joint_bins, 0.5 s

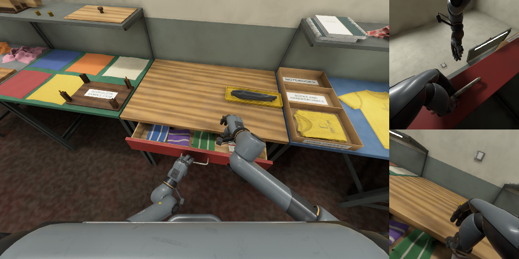R joints -4 38 -39 123 -18 -53 74, 511 -131 860, 34 22 -91, 94 -16 31, 34, tips 16 21 123, 26 72 124, 6 72 124, -13 40 66. L joints -7 23 -56 81 38 44 -25, 430 18 692, 74 -46 -49, -41 26 -87, 0, tips 17 -42 121, 24 -51 123, 6 -46 120, -14 -43 57. Torso joints 662. Base. Head 0 55. Camera 123 0 1406, 57 0 -82, 0 -100 0

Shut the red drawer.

128 128 128 128 128 128 128 92 128 128 128 128 128 128 128 128 128 128 128 128 144 120 131 113 131 124 134 0 128 128 128 128 128 128 128 128 128 128 128 128 128 128 128 128 128 128
